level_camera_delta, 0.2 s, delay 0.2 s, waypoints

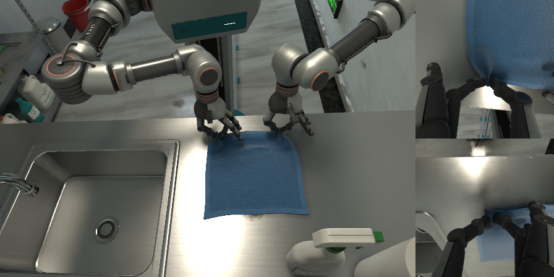R -52 685 476, 1 99 -17, 100 -1 2, 1, tips 0 1 142, 23 83 143, 0 20 145, -23 83 143. L 160 686 481, -1 98 -17, -100 -1 -1, 1, tips 0 15 144, 23 -86 142, 0 -4 141, -23 -89 140. Base. Camera 716, -8 83 56, 99 10 0

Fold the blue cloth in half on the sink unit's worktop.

R500450439500501500499t500517489i500494502m500468485r500494502 L501450438502500500499t500478490i500498499m500521489r500500500 B500500500
